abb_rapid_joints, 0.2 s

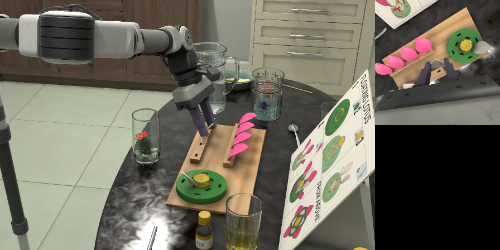R joints 16 101 -106 110 -109 74 -79, 704 279 119, 39 -1 -92, -4 -100 -1, 32. Torso joints 637. Camera 1177 -743 742, -40 78 -48, 89 46 0
MoveAbsJ [15.6,101.0,-106.0,109.7,-108.7,74.0,-78.8], vmax, fine, tool0;
g_MoveTo 32.1;
Set_torso [636.7];

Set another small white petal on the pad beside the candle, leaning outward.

MoveAbsJ [20.6,101.9,-106.4,108.1,-107.5,76.4,-72.4], vmax, fine, tool0;
g_MoveTo 30.4;
